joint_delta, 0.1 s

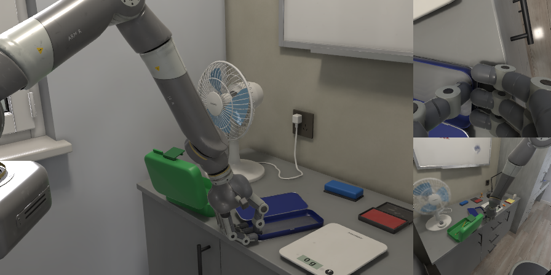R joints 28 60 -13 100 -21 5 -130, 508 -430 15, 12 -35 -93, -41 83 -36, 0, tips 0 -25 174, 30 -3 165, 0 -4 164, -30 -4 164. Torso joints 851. Camera -571 -473 634, 94 12 -31, 12 -99 -4

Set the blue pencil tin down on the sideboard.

R501500501498499504498516t500481503i500501502m500500502r500501503
